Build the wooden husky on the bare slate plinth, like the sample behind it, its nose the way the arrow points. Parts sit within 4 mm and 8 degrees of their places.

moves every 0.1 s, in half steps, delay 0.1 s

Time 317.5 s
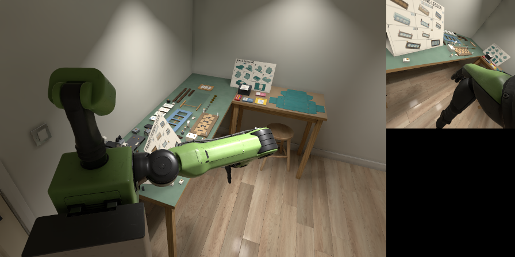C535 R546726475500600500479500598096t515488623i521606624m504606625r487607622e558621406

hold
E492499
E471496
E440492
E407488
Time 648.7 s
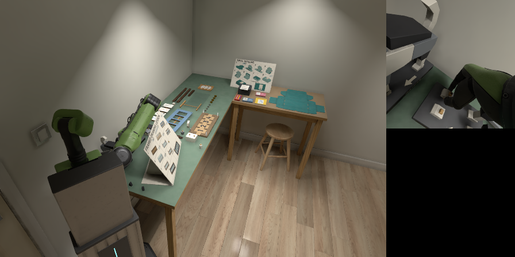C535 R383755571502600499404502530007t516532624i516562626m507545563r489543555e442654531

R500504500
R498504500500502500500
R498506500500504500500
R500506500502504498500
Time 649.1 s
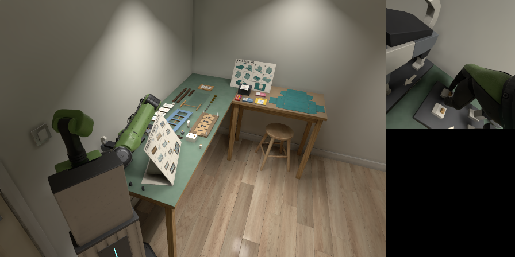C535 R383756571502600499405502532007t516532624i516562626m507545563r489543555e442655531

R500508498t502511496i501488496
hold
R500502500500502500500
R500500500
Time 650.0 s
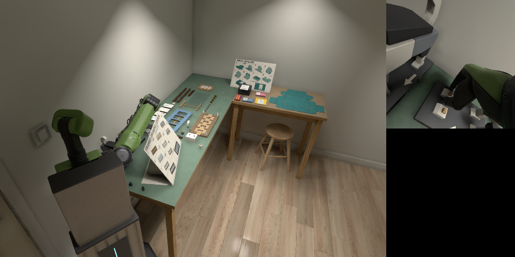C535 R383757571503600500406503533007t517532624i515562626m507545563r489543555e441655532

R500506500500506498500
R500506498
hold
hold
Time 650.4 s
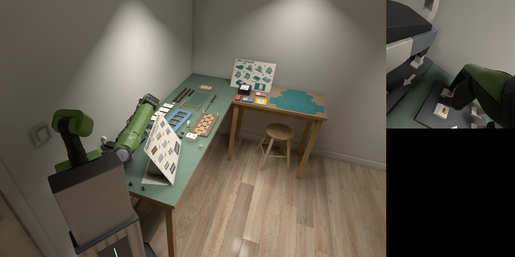C535 R383758571504600500407504536007t517532624i515561626m507545563r489543555e440655532

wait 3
R500502498t500511497
hold
hold
Rt500508498i501491497
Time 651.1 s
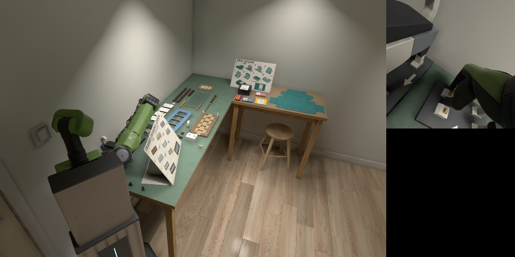C535 R383758571504600500407504536007t516532624i515562626m507545563r489543555e440655532

Rt500503499i500497499
Rt500499500i500501500
Rt501498500i500502500
Rt501497500i500503500
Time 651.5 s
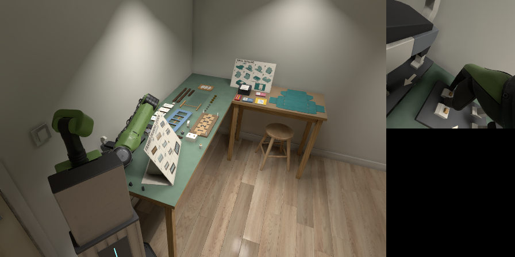C535 R383758570504600500407504536008t516530624i515563625m507545563r489543555e440655532

Ri500503500
Rt500498500
Ri500503500
R500500500
R500494500500498502500i499503500
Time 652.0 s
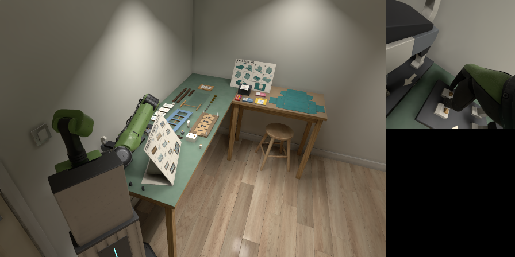C535 R383758570504600500407504536011t516529624i515565625m507545563r489543555e440655532

R500486500498494504500t500498500i499503501
R500476502496490506500i500501500
R500468502494488506500t499500500m500499505r500498504
R500466502494488506500t499500501m499499506r500499505
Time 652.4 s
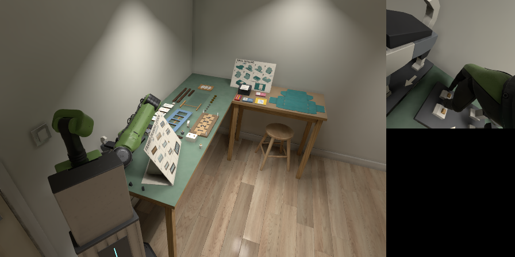C535 R383754570500600497405501530014t516527624i515567625m507545564r489543556e443654531

R500468500494488504500m499500506r501499505
R502480500496492502500m500500502r501499506
Rm500500502
R500500500t500499500m500500502r500499504
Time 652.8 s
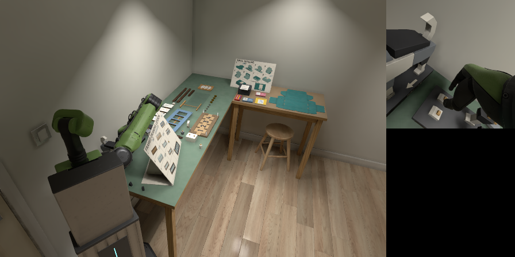C535 R383750570498600494403500524014t515527625i515568625m506544569r490541563e444654530

hold
R500496500500500500500t500496499i500503500m500500502r500499502
R500474502494498504500m500500502
R500448506490496508500t500497500m500500502
R505424518488496509500m500500502
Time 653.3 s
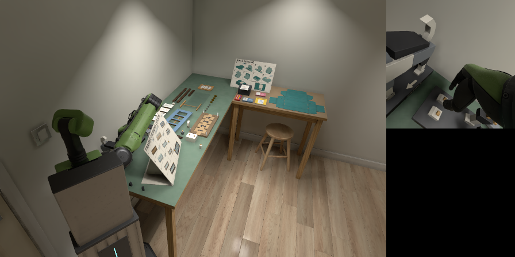C535 R383748571497600493403499524017t515524624i515570625m506544572r490540566e444653530

R512412529486500507500
R518410543488508505500
R523416555490516501500m500500501
R525420561492522498500
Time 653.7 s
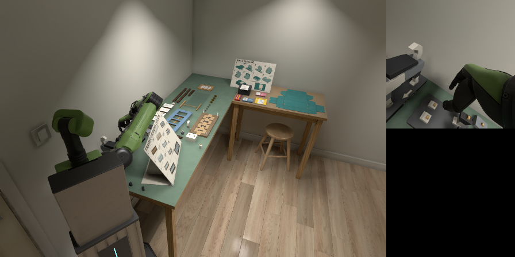C535 R385730576492598484403496525019t515523624i515571625m506544574r490540566e446649527

R525422563494526498500
R525422563496528500500
R527420561498530500500
R525418559500530500500
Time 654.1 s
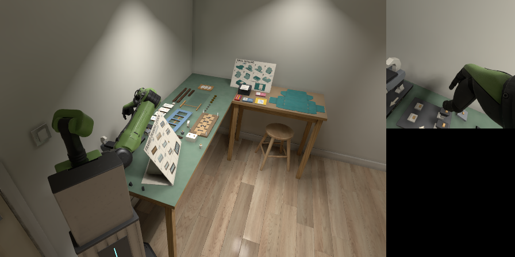C535 R391711591489598481410498544019t515523624i515571625m506544574r490540566e442645526

R521416555500530500500
R517412549502530502500
R516414543502530504500
R514430531502524504500
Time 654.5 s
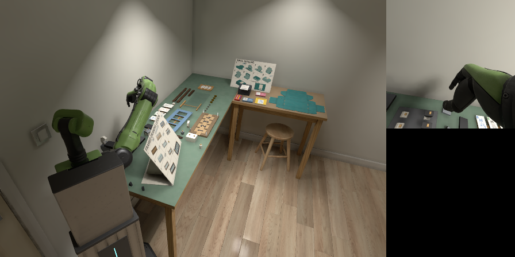C535 R394695601484597484421497561019t515523624i515571625m506544574r490540566e439643526

R507454520502516502500
R503478510
R500492504
R500500500500500500500
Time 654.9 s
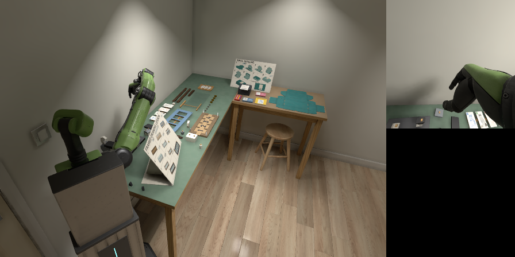C535 R396684606481597487429495570019t515523624i515571625m506544574r490540566e436642526

hold
hold
hold
R500500500 B497500500
B488500496
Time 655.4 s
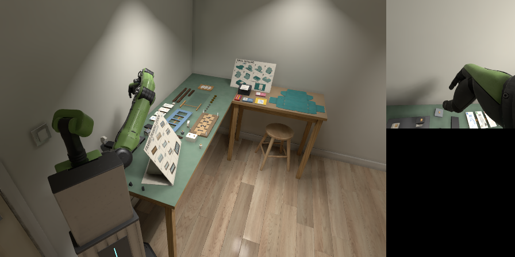C535 R396685606481597487429495570019t515523624i515571625m506544574r490540566e437642526

B476500490
B463501484
B452501479
R506496496 B443501477
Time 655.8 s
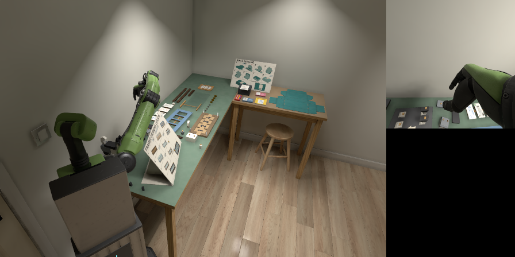C535 R409685597480597487431496573019t515523624i515571625m506544574r490540566e444642518

B438501475
B435502473
B435502473
R502498498 B437502476
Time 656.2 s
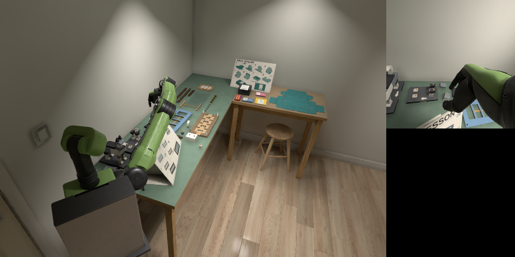C535 R439685574479597489437495578019t515523624i515571625m506544574r490540566e466642493

B442501479
B450501482
R495500503 B461501485
B472501488
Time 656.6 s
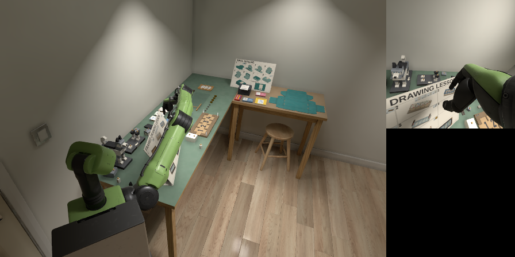C535 R462684551479597491442495581019t515523624i515571625m506544574r490540566e486642468

B485500495
B493500501
R495504505 B491500507
B480500514
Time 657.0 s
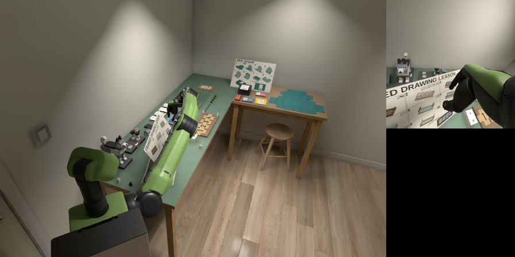C535 R466685545479597491443495582019t515523624i515571625m506544574r490540566e492642459

B468500522
R502492489 B458499528
B449499534
B442498538
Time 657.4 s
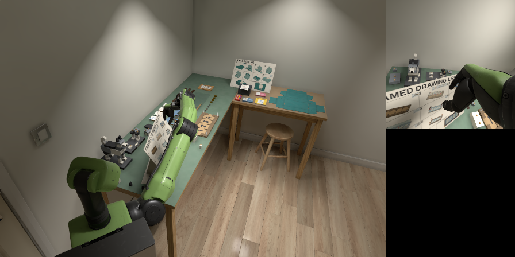C535 R461684534479597489438495578019t515523624i515571625m506544574r490540566e492642452

R500500500 B437498541
B434498543
B432497544
B432497545
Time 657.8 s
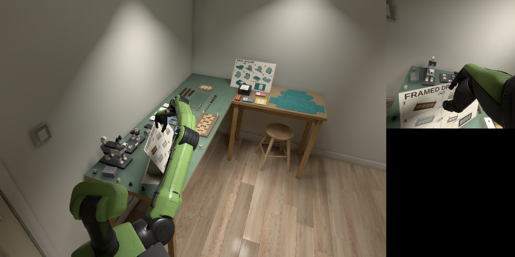C535 R454684514481597487429495570019t515523624i515571625m506544574r490540566e494642436

B434497543
B438498538
B444498535
B451498531
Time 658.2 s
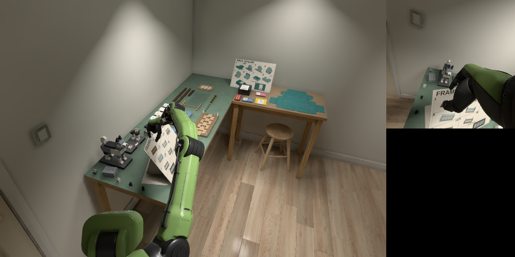C535 R448684490483597485420495560019t515523624i515571625m506544574r490540566e499642417

B460499526
B471499518
R501502504 B482500511
B494500506
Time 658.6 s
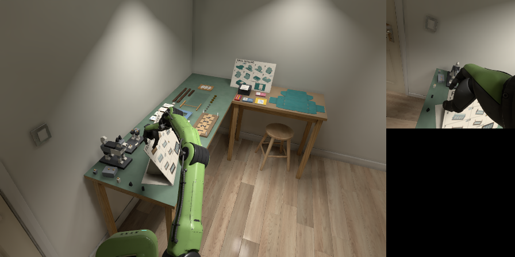C535 R447684480483597484416495555019t515523624i515571625m506544574r490540566e502642410

B508500509
B525500523
R489504502 B540501539
B550502550
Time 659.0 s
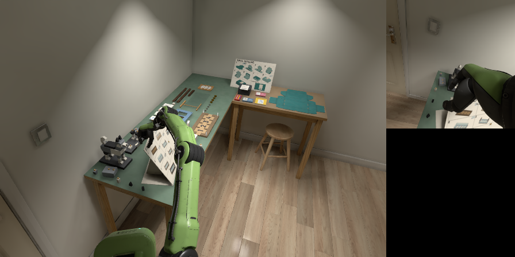C535 R436684482484597483414494551019t515523624i515571625m506544574r490540566e496642413

R487504501 B552502552
B547502546
B534501534
R508494496 B518500517
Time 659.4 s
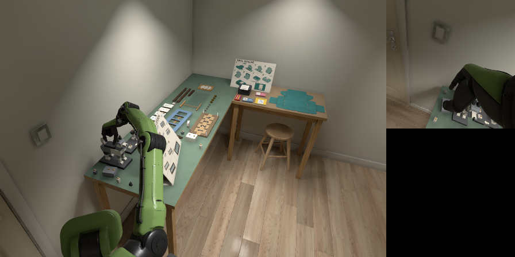C535 R390685486487597481408496538019t515523624i515571625m506544574r490540566e462642426

R511494498
R513494499
hold
hold
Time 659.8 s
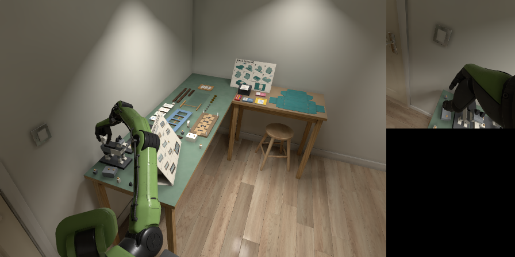C535 R387684486487597481407495537019t515523624i515571625m506544574r490540566e454642428

hold
hold
hold
R501502498
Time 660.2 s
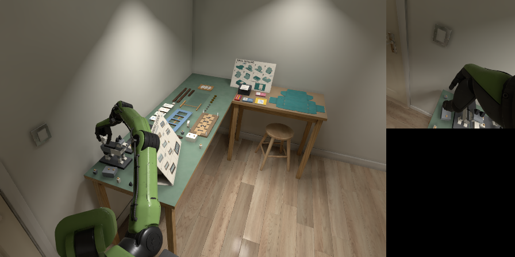C535 R387684486487597481407495537019t515523624i515571625m506544574r490540566e455642428

R498514499e500514500
R500530500e500530500
R500540500e500542500
R500538500e500540500
